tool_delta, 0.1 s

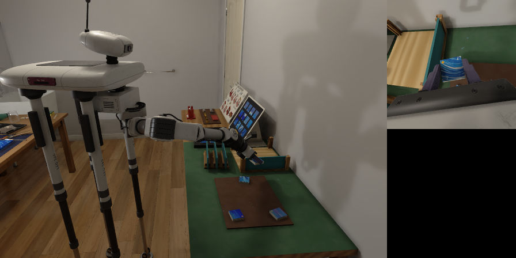R 311 604 1061, 69 68 24, 33 0 -95, 49. Base. Camera 725, -1 38 93, 100 2 0

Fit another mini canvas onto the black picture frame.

R522449484517501485490 B500500500
